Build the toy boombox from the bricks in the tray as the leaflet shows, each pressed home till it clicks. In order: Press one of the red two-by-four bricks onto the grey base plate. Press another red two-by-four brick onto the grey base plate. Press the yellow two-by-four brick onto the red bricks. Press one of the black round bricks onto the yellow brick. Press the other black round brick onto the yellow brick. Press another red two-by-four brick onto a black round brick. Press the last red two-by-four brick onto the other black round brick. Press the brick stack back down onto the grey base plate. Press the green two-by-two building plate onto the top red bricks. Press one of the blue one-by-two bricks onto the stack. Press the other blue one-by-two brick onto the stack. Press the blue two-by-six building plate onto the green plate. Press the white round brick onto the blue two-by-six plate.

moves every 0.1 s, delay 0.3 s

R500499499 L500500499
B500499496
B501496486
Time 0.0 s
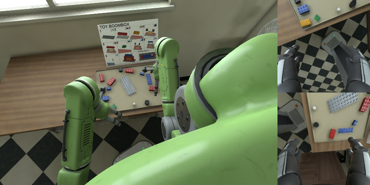C562 R527655348497600502489497599126t518426647i518574647m482574647r482426647e537621276 L463645294502600502598499479126t518574647i518426647m482426647r482574647e455612222

B502493473
B502489460
B502486449
B503483440
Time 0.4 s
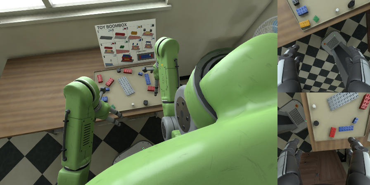C562 R527655348497600502489497599126t518426647i518574647m482574647r482426647e537621276 L463645294502600502598498479126t518574647i518426647m482426647r482574647e455612221

B504481432
B504480427
L501499499 B503480426
B503480427
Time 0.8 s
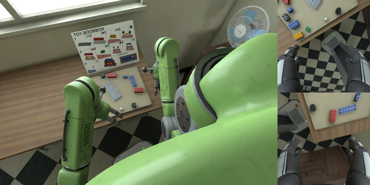C562 R527655348497600502489497599126t518426647i518574647m482574647r482426647e537621276 L463645294502600502598498479126t518574647i518426647m482426647r482574647e455612222

B503480431
B503482437
B503485445
B502488455
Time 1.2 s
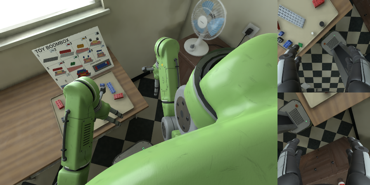C562 R527655348497600502489498599126t518426647i518574647m482574647r482426647e535621275 L463645294502600502598499479126t518574647i518426647m482426647r482574647e454612219

B502491467
B501495480
hold
hold
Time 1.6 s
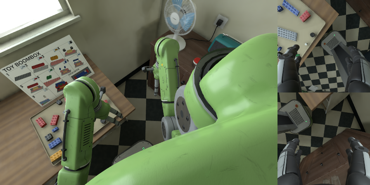C562 R527655348497600502489498599126t518426647i518574647m482574647r482426647e535621275 L462645294502600502598499479126t518574647i518426647m482426647r482574647e454612220

hold
hold
hold
L498500500500497500500t500499500i500501500m500501500r500499500
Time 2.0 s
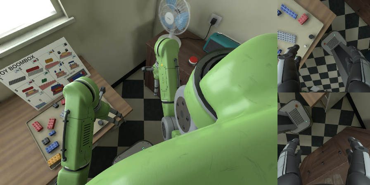C562 R527655348497600502489497599126t518426647i518574647m482574647r482426647e537621276 L462645294502600502598499479126t518574647i518426647m482426647r482574647e455612222

L494500499500493501500t500493500i500507500m500507500r500493500
L488499498501487501500t500488500i500512500m500512500r500488500
L483499498501482501500t500489500i500511500m500511500r500489500
L477500498502475501500t500491500i500511500m500511500r500489500
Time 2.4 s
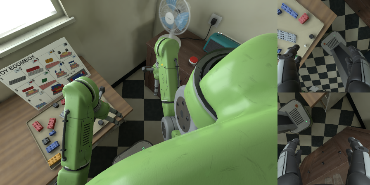C562 R527655348497600502489498599126t518426647i518574647m482574647r482426647e537621275 L462645294502600502598499482126t518573647i518427647m482427647r482573647e455612221

L473500498502470501500t500494500i500511500m500511500r500489500
L471500498502468502500t500496500i500511500m500511500r500489500
L471500497503467502500t500495500i500511500m500511500r500489500
L470500497504467501500t500493500i500511500m500511500r500489500
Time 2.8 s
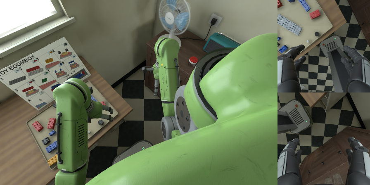C562 R527655348497600502489498599126t518426647i518574647m482574647r482426647e537621276 L453645294499600505599500514101t518559647i518442647m482442647r482558647e454614221

L470500498504467501500t500492500i500511500m500511500r500489500e499503499
L470501498503467501500t500491500i500511500m500511500r500488500e499500499
L470501497504467501500t500491500i500510500m500510500r500490500e499501500
L470501498505467500500t500491500i500505500m500505500r500495500e499503500
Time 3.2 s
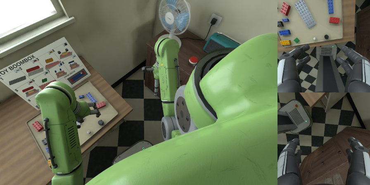C562 R527655348497600502489498599126t518426647i518574647m482574647r482426647e537621276 L440645293495600508580499560080t518552647i518455647m482455647r482545647e454617220

L470501498505467500500t500492500i500504500m500504500r500497500e499502501
L469501498505466500500t500498499i500505499m500505499r500495499e498503502
L470501498506467500500t500490498i500518496m500518496r500482496e498504503
L470501498507467500500t500496500i500499500m500499500r500500499
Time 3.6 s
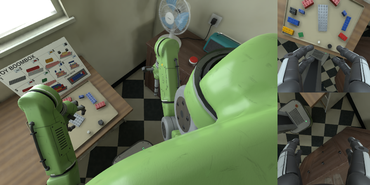C562 R527655348497600502489498599126t518426647i518574647m482574647r482426647e537621276 L428646292492599510546495589060t518542647i518465647m482465647r482535647e454617220

L470502497507467499500t500492499i500506499m500506499r500494499
L470502498507467499500t500500501i500491502m500491502r500509502
L470502498507467498500
L470502498508467498500i500494501m500494501
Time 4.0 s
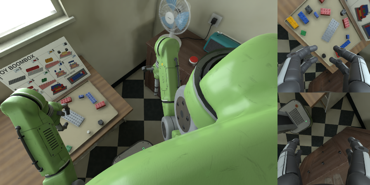C562 R527654348497600502489498599126t518426647i518574647m482574647r482426647e537621276 L412646292486598514490485598043t518533646i518473646m482473646r482526645e453618221

L470502497508468498500t500501500
L470502497508468498500
L470503498509467498500
L470503498509468497500
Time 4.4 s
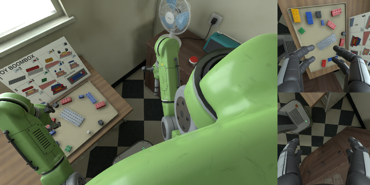C562 R527654348497600502489498599126t518426647i518574647m482574647r482426647e537621276 L399647291482597517443476579049t518533647i518468647m482468647r482532647e449624225

L470503498509468497500
L470503497510468497500
L471503497511468496500
L471503498511468496500
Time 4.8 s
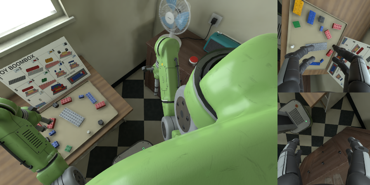C562 R527654348497600502489497599126t518426647i518574647m482574647r482426647e537621276 L385649290478595520412471539049t518533647i518467647m482467647r482533647e444628229

L470504498511468496500
L470504498511469496500
L471504498512469496500
L471504498512469495500
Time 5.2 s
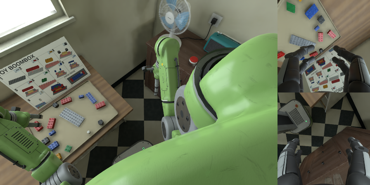C562 R527654348497600502489497599126t518426647i518574647m482574647r482426647e537621276 L373650290474594522404474495049t518533647i518467647m482467647r482533647e439632232

L473504497512471495500
L477503498510476496500
L482503498508481497500
L488502498506487498500
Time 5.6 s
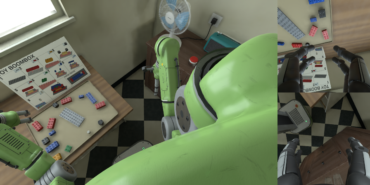C562 R527654348497600502489497599126t518426647i518574647m482574647r482426647e537621275 L358653289469592525419489442049t518533647i518467647m482467647r482533647e433633234

L493500499504491499500
L497500499
L500499499
hold
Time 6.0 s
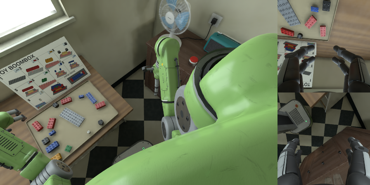C562 R527654348497600502489497599126t518426647i518574647m482574647r482426647e537621275 L351654289467590527436499423049t518533647i518467647m482467647r482533647e429634234

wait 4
L501498499
hold
L501499499
hold
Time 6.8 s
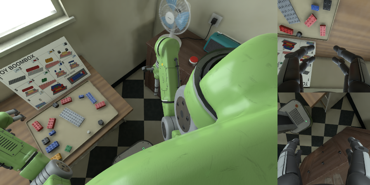C562 R527654348497600502489498599126t518426647i518574647m482574647r482426647e537621275 L350654289466590527438500421049t518533647i518467647m482467647r482533647e429634234

hold
R501502499 L501501499
R501507499e500507500 L501507499e501507500
R501515500e500515501 L501515499e500516500
R500522499e500522501 L501522500e500522500
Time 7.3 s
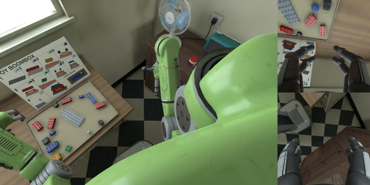C562 R527654348497600502489497599126t518426647i518574647m482574647r482426647e537621275 L350654288466590527438500421049t518533647i518467647m482467647r482533647e429634234

R500526499e500526500 L500526500e501524500
R500527500e500527500 L500527499e501524499
R501525499e500525500 L501524499e501524499
R501522499e500523500 L501522499e500523500
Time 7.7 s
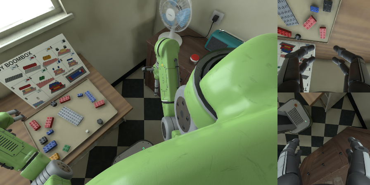C562 R527655348497600502489498599126t518426647i518574647m482574647r482426647e537620275 L350655289466590527438500421049t518533647i518467647m482467647r482533647e429633234

R501521499e500522501 L501520499e499522501
R501516499e500518501 L501516499e498521501
R500509499 L501508500e498513502
hold
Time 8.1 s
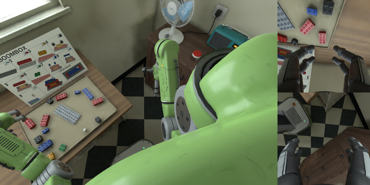C562 R527656348497600502489497599126t518426647i518574647m482574647r482426647e537621275 L350656288466590527438500421049t518533647i518467647m482467647r482533647e429633234

hold
hold
hold
L500501500
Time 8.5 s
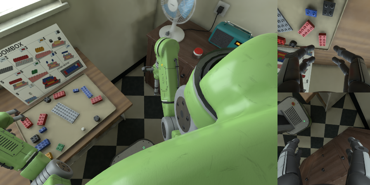C562 R527655348497600502489497599126t518426647i518574647m482574647r482426647e537622275 L351654289466590527438500422049t518533647i518467647m482467647r482533647e429634234

L498504502
L495509506
L490521511
L486530516500501500500
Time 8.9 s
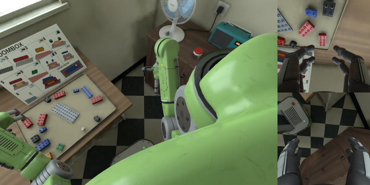C562 R527655348497600502489497599126t518426647i518574647m482574647r482426647e537622275 L350655289466590527438500421049t518533647i518467647m482467647r482533647e429634234

L487530515
L490523511
L495515505
R502499499 L499508502
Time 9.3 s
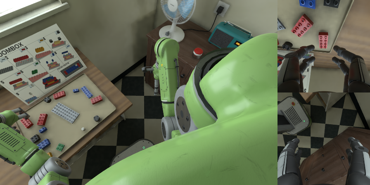C562 R527655348497600502489497599126t518426647i518574647m482574647r482426647e537622276 L346664294467591526438500422049t518533647i518467647m482467647r482533647e426634237

L500503500
hold
L501500499
hold
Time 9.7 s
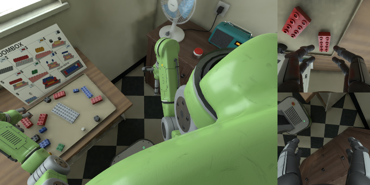C562 R528655348497600502489497599126t518426647i518574647m482574647r482426647e537622275 L343671297467590527437500422049t518533647i518467647m482467647r482533647e425634238

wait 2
L501503500t500495500i500505500m500505500r500495500
L500506500
L500507500t500495500i500505500m500505500r500495500
L500505499t500495500i500506500m500506500r500495500
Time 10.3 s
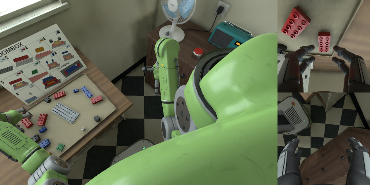C562 R527655348497600502489498599126t518426647i518574647m482574647r482426647e537622275 L343672297466590527437500422049t518533647i518467647m482467647r482533647e425635238

L500503499500501500500t500495500i500506500m500506500r500495500
L500502499t500495500i500506500m500506500r500495500
Lt500495500i500506500m500506500r500495500
Lt500495500i500506500m500506500r500495500
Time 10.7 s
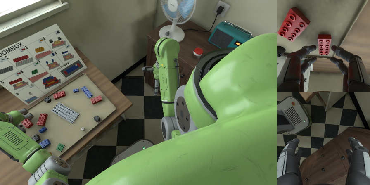C562 R527655348497600502489498599126t518426647i518574647m482574647r482426647e537622275 L343675297467590527437500422037t518527647i518473647m482473647r482527647e426635237

Lt500501500i500501500m500506500r500495500
Li500500499m500506500r500495500
L501500500m500506500r500495500
Lt500499500m500506500r500495500
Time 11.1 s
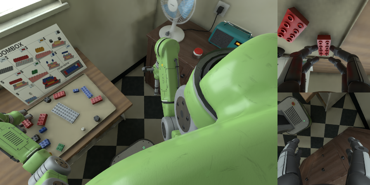C562 R527655348497600502489497599126t518426647i518574647m482574647r482426647e537622275 L343675297467590527437500423028t518522647i518478647m482480647r482521647e426635237

Lm500506500r500495500
Lm500506500r500495500
Lm500506500r500495500
Lm500505500r500494500
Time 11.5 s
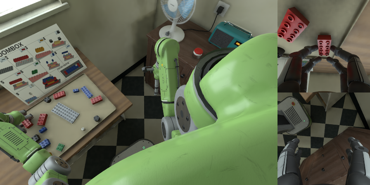C562 R527655348497600502489498599126t518426647i518574647m482574647r482426647e537622275 L343675297467590527437500423030t518524647i518477647m482487647r482516647e426635237

Lr500494500
Lt500498499m500502499r500497499
Lt500488496i500515495m500515492r500486493
Lt500479491i500529487m500529482r500473483
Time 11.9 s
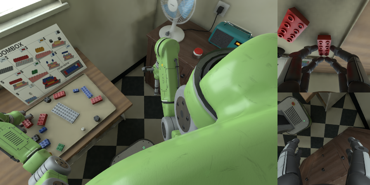C562 R527655348497600502489497599126t518426647i518574647m482574647r482426647e537622275 L343675297467590527437500423030t518523647i518477647m482494647r482510647e426635237

Lt500473487i500538479m500536473r500465475
Lt500474488i500537480m500535474r500466476
L501498499i500537481
L501494499
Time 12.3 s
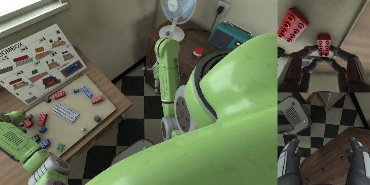C562 R527655348497600502489497599126t518426647i518574647m482574647r482426647e537622275 L343676297467590527437500423026t518521646i518479646m482496646r482507646e426635237

L503488500
L512479505500498500500
L523474512500496500500
L536481518500494500500
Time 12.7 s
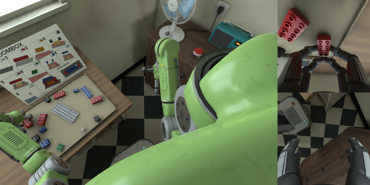C562 R527655348497600502489497599126t518426647i518574647m482574647r482426647e537622275 L343675297467590527437500423025t518520646i518479645m482497646r482506645e426635237

L546490523500493500500
L550498524500492500500
L549503524500492500500
L544506522500493500500
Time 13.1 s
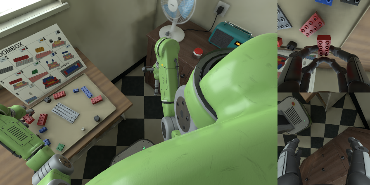C562 R528655348497600502489497599126t518426647i518574647m482574647r482426647e537622275 L350666301465590526440500420025t518520646i518479645m482497646r482506645e430635239

L538508519500494500500
L528510513500496500500
L518511508500498500500
L509509503
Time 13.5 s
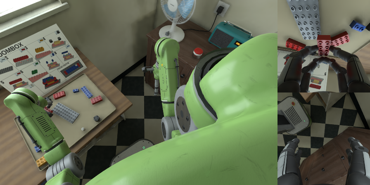C562 R527655348497600502489498599126t518426647i518574647m482574647r482426647e537622275 L372666312462590521451499413025t518520646i518479645m482497646r482506645e438637240

L504506501501500499500
hold
hold
hold
